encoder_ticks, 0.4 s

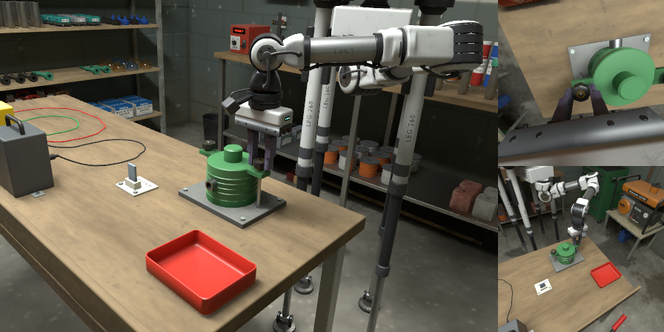R joints -40 109 88 112 71 85 -55, 666 -141 125, -1 0 -100, -29 -96 0, 30. Torso joints 620. Base. Camera 1417 102 455, -86 -31 -40, -36 93 5
1598,3292,3051,3321,2855,3013,1423,30,620,0,0,2048

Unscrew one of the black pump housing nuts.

1602,3287,3047,3320,2861,3018,814,21,620,0,0,2048
